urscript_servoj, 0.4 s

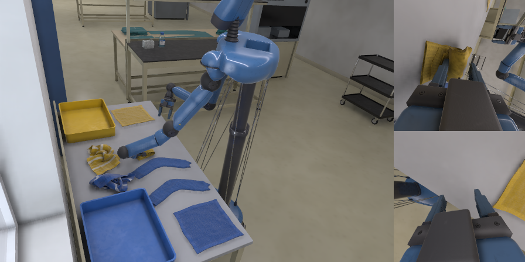R joints 8 3 102 26 -104 -85, 458 -175 926, 5 42 -90, 99 -12 0, 70. L joints 23 27 38 51 -105 -44, 474 205 870, -16 -88 -44, -16 -42 89, 50. Torso joints 782. Base. Camera -136 1656 2045, 15 -83 -54, -96 -24 11
servoj([0.1449, 0.0457, 1.7766, 0.4543, -1.8086, -1.4860]) # right
rq_move(66) # right
servoj([0.4092, 0.4672, 0.6637, 0.8827, -1.8353, -0.7625]) # left
rq_move(120) # left
set_torso([0.782])
set_base([0.000, 0.000, 0.0000])

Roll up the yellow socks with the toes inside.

servoj([0.4232, 0.4374, 0.8040, 0.8229, -1.8531, -0.7193]) # left
set_base([0.000, 0.000, 0.0001])
